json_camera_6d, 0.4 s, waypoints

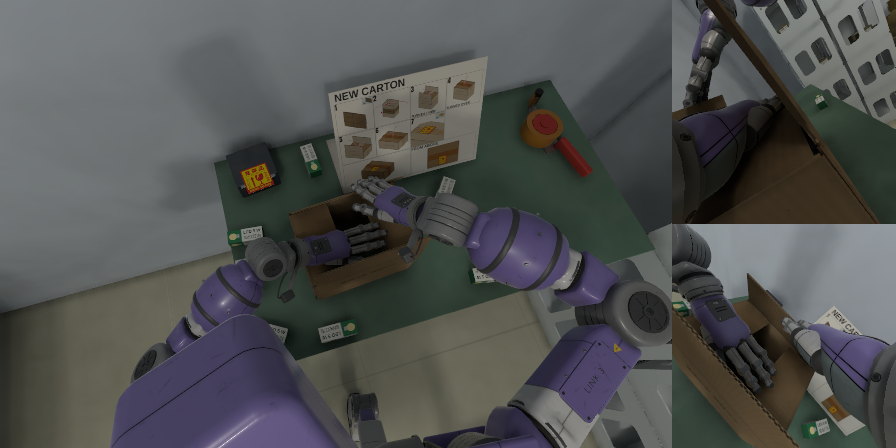R 109 1 791, 2 39 92, -60 -73 32, 33, tips 56 104 75, 26 149 90, 4 154 101, -18 145 97. L 29 77 883, 38 19 90, -86 42 28, 30, tips 58 -103 74, 27 -144 97, 4 -154 102, -17 -145 97. Base. Camera 987, 0 -35 -94
{"right": {"position": [0.109, 0.001, 0.791], "rotation": [-0.801, 0.558, -0.216, -0.599, -0.733, 0.323], "gripper": 0.033, "thumb": [0.056, 0.104, 0.075], "index": [0.026, 0.149, 0.090], "middle": [0.004, 0.154, 0.101], "ring": [-0.018, 0.145, 0.097]}, "left": {"position": [0.029, 0.077, 0.883], "rotation": [0.325, 0.886, -0.330, -0.864, 0.420, 0.278], "gripper": 0.030, "thumb": [0.058, -0.103, 0.074], "index": [0.027, -0.144, 0.097], "middle": [0.004, -0.154, 0.102], "ring": [-0.017, -0.145, 0.097]}, "base": [0.000, 0.000, 0.000]}

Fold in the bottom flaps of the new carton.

{"right": {"position": [0.118, 0.034, 0.791], "rotation": [-0.796, 0.564, -0.220, -0.585, -0.623, 0.519], "gripper": 0.027, "thumb": [0.056, 0.104, 0.075], "index": [0.028, 0.140, 0.101], "middle": [0.004, 0.152, 0.103], "ring": [-0.018, 0.145, 0.098]}, "left": {"position": [0.020, 0.077, 0.880], "rotation": [0.327, 0.884, -0.334, -0.877, 0.415, 0.242], "gripper": 0.026, "thumb": [0.050, -0.105, 0.074], "index": [0.026, -0.139, 0.102], "middle": [0.004, -0.151, 0.105], "ring": [-0.018, -0.145, 0.097]}, "base": [0.000, 0.000, 0.000]}
